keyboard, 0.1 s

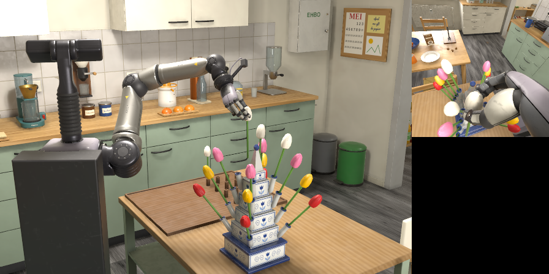R 129 365 1487, 62 78 3, -20 20 -96, 24, tips 13 17 105, 20 53 106, 6 55 105, -8 35 50. Base. Camera 833, 0 28 96, 100 1 0

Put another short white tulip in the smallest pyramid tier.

> a5 r3 s27 i1 e2 x15
